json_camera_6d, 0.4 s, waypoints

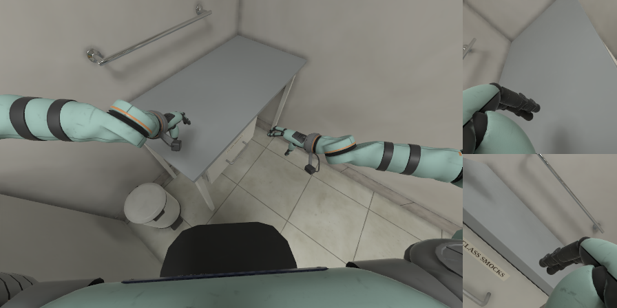R 177 -39 580, -27 23 93, -63 -77 1, 81, tips 12 -10 103, 18 88 105, 4 89 105. L -155 -61 486, 1 43 90, -21 88 -42, 81, tips 13 10 103, 18 -89 104, 4 -90 106. Base. Head -3 52. Camera 732, 1 -51 -86
{"right": {"position": [0.177, -0.039, 0.580], "rotation": [-0.726, 0.589, -0.355, -0.632, -0.775, 0.007], "gripper": 0.081, "thumb": [0.012, -0.010, 0.103], "index": [0.018, 0.088, 0.105], "middle": [0.004, 0.089, 0.105]}, "left": {"position": [-0.155, -0.061, 0.486], "rotation": [0.977, 0.189, -0.103, -0.215, 0.882, -0.420], "gripper": 0.081, "thumb": [0.013, 0.010, 0.103], "index": [0.018, -0.089, 0.104], "middle": [0.004, -0.090, 0.106]}, "base": [0.000, 0.000, 0.000], "head": [-0.052, 0.900]}

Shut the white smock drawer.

{"done": true}
